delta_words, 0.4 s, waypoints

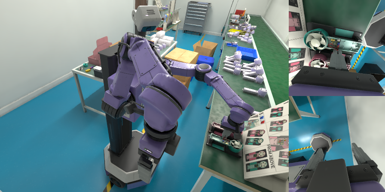R 45 377 210, 0 100 0, -50 0 -87, 94. L 480 656 521, 6 99 13, -90 0 44, 2. Base. Camera 720, 3 61 79, 100 -5 0

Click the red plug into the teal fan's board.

R right 0 L left 3 down 1 near 7 tipaway 1 ccw 1 tipright 1 close 2 B500500500
